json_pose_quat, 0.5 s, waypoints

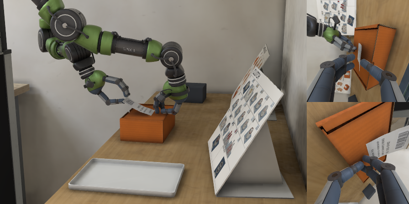R 604 -25 968, -43 45 -78, -80 22 57, 0, tips 0 5 140, 12 19 150, -12 9 149. L 454 -25 1016, 89 -1 -45, -45 1 -89, 12, tips 0 14 145, 12 -15 147, -12 -15 146. Base. Camera 904 -1536 1367, -21 95 -23, 98 22 -1
{"right": {"position": [0.604, -0.025, 0.968], "rotation": [0.056, 0.535, -0.778, -0.325], "gripper": 0.000, "thumb": [0.000, 0.005, 0.140], "index": [0.012, 0.019, 0.150], "middle": [-0.012, 0.009, 0.149]}, "left": {"position": [0.454, -0.025, 1.016], "rotation": [0.368, -0.598, 0.606, -0.373], "gripper": 0.012, "thumb": [0.000, 0.014, 0.145], "index": [0.012, -0.015, 0.147], "middle": [-0.012, -0.015, 0.146]}, "base": [0.000, 0.000, 0.000]}

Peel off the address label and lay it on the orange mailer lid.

{"right": {"position": [0.603, -0.026, 0.959], "rotation": [0.054, 0.537, -0.779, -0.320], "thumb": [0.000, 0.000, 0.143], "index": [0.012, 0.003, 0.145], "middle": [-0.012, -0.001, 0.145]}, "left": {"position": [0.456, -0.025, 1.015], "rotation": [0.367, -0.598, 0.607, -0.373], "gripper": 0.014, "thumb": [0.000, 0.017, 0.146]}}
